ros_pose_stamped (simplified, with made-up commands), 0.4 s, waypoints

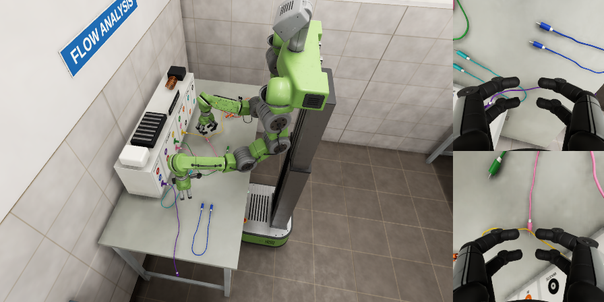R 446 -109 95, -1 0 -100, 73 69 -1, 22, tips 19 -20 129, 18 18 128, -18 18 128, -18 -18 128. L 449 362 139, 0 -1 -100, -37 93 -1, 26, tips 18 21 130, 18 -21 131, -18 -21 131, -18 21 130. Base. Camera 136 975 1284, 11 -62 -78, -98 -17 0
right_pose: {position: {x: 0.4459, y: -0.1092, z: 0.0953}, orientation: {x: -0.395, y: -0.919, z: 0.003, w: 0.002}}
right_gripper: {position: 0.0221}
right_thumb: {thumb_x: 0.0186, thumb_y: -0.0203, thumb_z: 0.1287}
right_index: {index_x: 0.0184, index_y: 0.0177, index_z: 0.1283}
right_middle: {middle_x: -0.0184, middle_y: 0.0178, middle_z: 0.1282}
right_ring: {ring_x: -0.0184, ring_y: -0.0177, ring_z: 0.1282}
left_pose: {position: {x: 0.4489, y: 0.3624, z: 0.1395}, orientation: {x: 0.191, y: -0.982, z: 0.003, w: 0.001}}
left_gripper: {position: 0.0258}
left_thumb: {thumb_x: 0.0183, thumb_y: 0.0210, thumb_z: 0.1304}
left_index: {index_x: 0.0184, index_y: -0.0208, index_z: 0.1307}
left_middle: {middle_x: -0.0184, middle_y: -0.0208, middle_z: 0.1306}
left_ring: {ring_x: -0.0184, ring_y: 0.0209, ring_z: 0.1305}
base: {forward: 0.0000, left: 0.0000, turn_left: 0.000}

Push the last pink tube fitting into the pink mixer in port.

right_pose: {position: {x: 0.4552, y: -0.1156, z: 0.0694}, orientation: {x: -0.403, y: -0.915, z: 0.001, w: -0.001}}
right_gripper: {position: 0.0252}
right_thumb: {thumb_x: 0.0186, thumb_y: -0.0209, thumb_z: 0.1302}
right_index: {index_x: 0.0184, index_y: 0.0207, index_z: 0.1302}
right_middle: {middle_x: -0.0184, middle_y: 0.0207, middle_z: 0.1301}
right_ring: {ring_x: -0.0184, ring_y: -0.0206, ring_z: 0.1301}
left_pose: {position: {x: 0.4485, y: 0.3629, z: 0.1394}, orientation: {x: 0.191, y: -0.982, z: 0.003, w: 0.001}}
left_gripper: {position: 0.0256}
left_thumb: {thumb_x: 0.0183, thumb_y: 0.0206, thumb_z: 0.1297}
left_index: {index_x: 0.0184, index_y: -0.0206, index_z: 0.1308}
left_middle: {middle_x: -0.0184, middle_y: -0.0210, middle_z: 0.1307}
left_ring: {ring_x: -0.0184, ring_y: 0.0209, ring_z: 0.1307}
base: {forward: 0.0001, left: -0.0002, turn_left: 0.000}
